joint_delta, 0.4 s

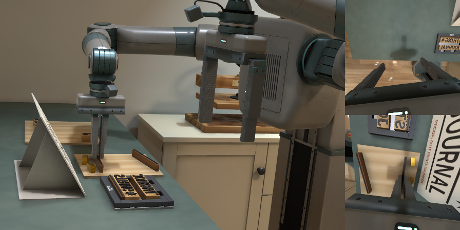R joints 87 37 -95 112 -95 84 -4, 549 -155 40, 0 0 -100, 98 -19 0, 8. L joints 110 66 -91 107 -77 104 -138, 528 423 261, 0 0 -100, 0 -100 0, 128. Torso joints 684. Base. Camera 1073 1214 467, -47 -86 -20, -88 46 9

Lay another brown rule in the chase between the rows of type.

R506502504503506504499492 B500500500
